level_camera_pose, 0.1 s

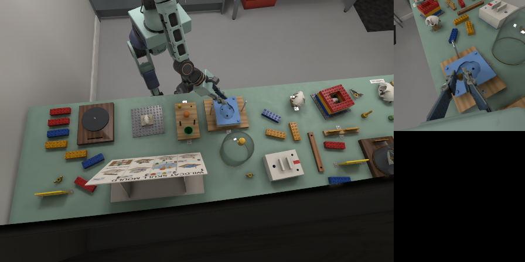R 153 919 525, 66 74 -9, -14 0 -99, 18. Base. Camera 1028, 3 93 36, 100 -3 0
R538730381566574491486500401018 B500500500

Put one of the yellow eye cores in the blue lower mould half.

R546731379566574490486500401015
